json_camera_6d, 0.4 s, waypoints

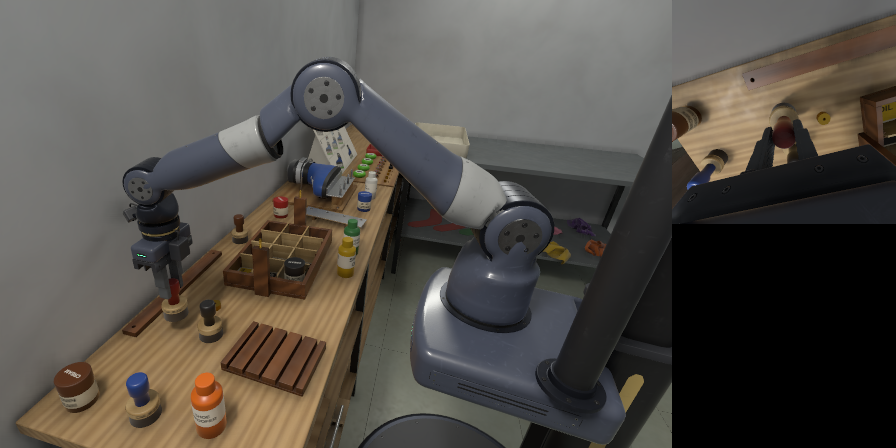R -328 125 741, -5 89 46, 24 -43 87, 28. Base. Camera 564, 5 -89 -45
{"arm": {"position": [-0.328, 0.125, 0.741], "rotation": [-0.969, -0.154, 0.190, 0.240, -0.432, 0.870], "gripper": 0.028}, "base": [0.000, 0.000, 0.000]}

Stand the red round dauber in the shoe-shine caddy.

{"arm": {"position": [-0.277, 0.064, 0.798], "rotation": [-0.969, -0.153, 0.193, 0.241, -0.431, 0.870], "gripper": 0.000}, "base": [0.000, 0.000, 0.000]}
